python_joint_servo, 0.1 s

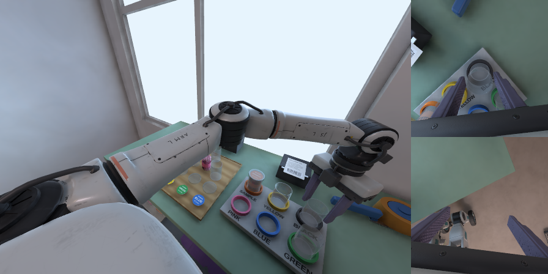R joints 151 78 -119 111 -67 114 -120, 330 -400 273, 0 0 -100, -42 -91 0, 128. L joints 97 3 -99 56 -79 86 24, 559 15 95, 0 0 -100, -47 -89 0, 62. Torso joints 311. Base. Camera 131 66 503, 58 63 -52, 73 -68 0
right.servo_j([2.637, 1.359, -2.083, 1.946, -1.171, 1.993, -2.092])
right.gripper.move(0.128)
left.servo_j([1.690, 0.055, -1.736, 0.976, -1.380, 1.508, 0.421])
left.gripper.move(0.062)
torso.move(0.311)
base.move(0.000, 0.000, 0.000)

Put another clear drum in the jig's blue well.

left.servo_j([1.701, 0.057, -1.730, 0.979, -1.375, 1.519, 0.422])
left.gripper.move(0.068)
